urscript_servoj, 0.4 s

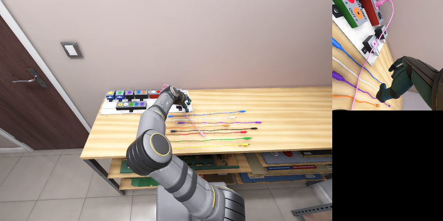R joints -69 54 -74 98 10 38 16, 541 4 105, -14 -53 -84, 96 -29 2, 25, tips 14 13 90, 13 65 92, 5 36 62. Torso joints 547. Base. Camera 19 156 644, 68 -3 -73, -4 -100 0
servoj([-1.2052, 0.9341, -1.2911, 1.7066, 0.1697, 0.6609, 0.2751])
rq_move(176)
set_thumb([0.014, 0.013, 0.090])
set_index([0.013, 0.065, 0.092])
set_middle([0.005, 0.036, 0.062])
set_torso([0.547])
set_base([0.000, 0.000, 0.0000])

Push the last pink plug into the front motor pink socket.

servoj([-1.1488, 1.1360, -1.3016, 1.6924, 0.2227, 0.9821, 0.5701])
set_middle([0.005, 0.037, 0.062])
set_base([0.000, 0.000, 0.0001])
